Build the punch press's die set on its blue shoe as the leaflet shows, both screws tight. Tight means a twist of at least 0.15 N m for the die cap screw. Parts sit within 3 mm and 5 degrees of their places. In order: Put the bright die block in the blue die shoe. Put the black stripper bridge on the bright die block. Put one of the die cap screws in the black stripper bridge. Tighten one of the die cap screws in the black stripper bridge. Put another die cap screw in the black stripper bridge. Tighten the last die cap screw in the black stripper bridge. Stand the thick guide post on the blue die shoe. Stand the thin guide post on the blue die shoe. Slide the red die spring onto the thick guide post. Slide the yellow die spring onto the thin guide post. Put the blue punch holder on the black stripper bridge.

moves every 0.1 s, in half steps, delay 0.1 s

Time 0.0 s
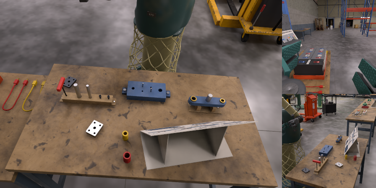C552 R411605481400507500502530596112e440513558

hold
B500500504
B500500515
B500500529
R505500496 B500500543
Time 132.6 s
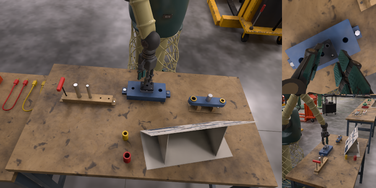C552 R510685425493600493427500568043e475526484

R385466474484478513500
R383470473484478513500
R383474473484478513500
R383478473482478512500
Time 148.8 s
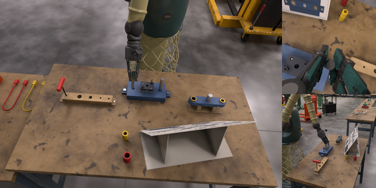C552 R504677417501585448400499495015e523520497

hold
R501500503
hold
R499500504
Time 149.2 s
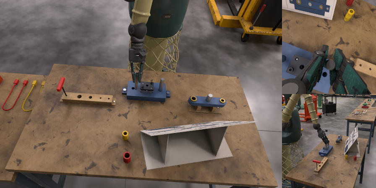C552 R505678417503585448400499494015e524521496

R490508519
R481518536
R481524536
R487526527
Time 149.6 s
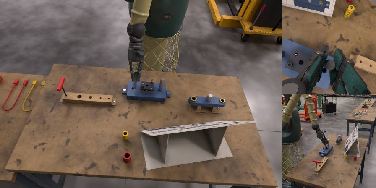C552 R503681422503585448400499494015e527522495

R491526513
R497524505
R499526502
R501530503
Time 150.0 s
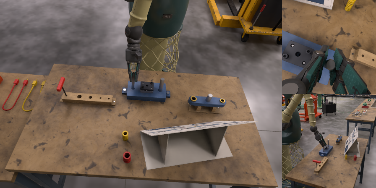C552 R501687425503585448400499494015e531527489

R499532502
R500528500e497520472
R502514501e487508484
R499504502500498500500e496502495
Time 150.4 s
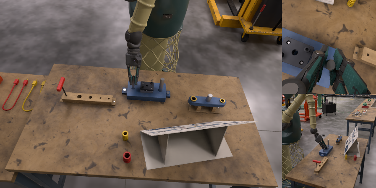C552 R501693425502585448400499494015e532531484

hold
R502502501
R500504500502500501517
hold
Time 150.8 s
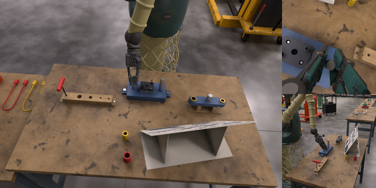C552 R501693425503585448400499493015e532531484

R500502500
hold
hold
hold
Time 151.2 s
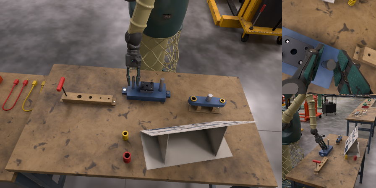C552 R501694425503586448400499493032e532532484

hold
R500468500
R500436500
R496418495
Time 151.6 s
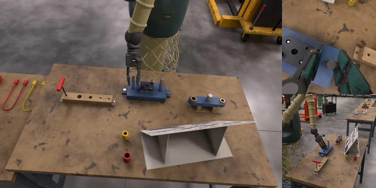C552 R501689424503586448400499493032e528526490

R491418482
R474444445498496499500
R460474411498494499537
R457496395500494500500
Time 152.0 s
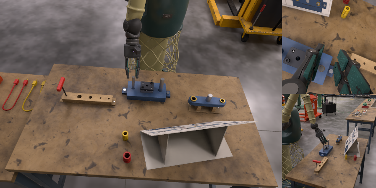C552 R497674417504585448400499491033e508518496

R464502392498494499500
R471504395496494499500
R476506391496492499500
R485512389497492501500
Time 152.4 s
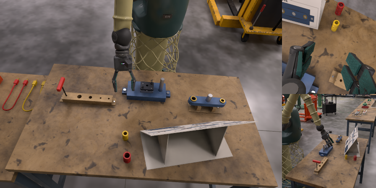C552 R489675393507585447401499486069e486524484

R490516388497494501500
R501518390497494498500
R508518390497492498500
R514520392496492499500e446572440
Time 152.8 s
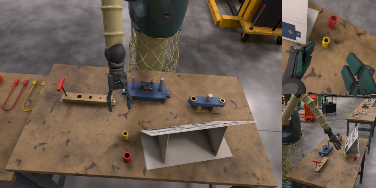C552 R487679368510584447402500481069e466538471

R520524391496494499500e466576439
R529528395496494499500e469582439
R532530397496492499500e474588437
R536534402497492498500e490588438
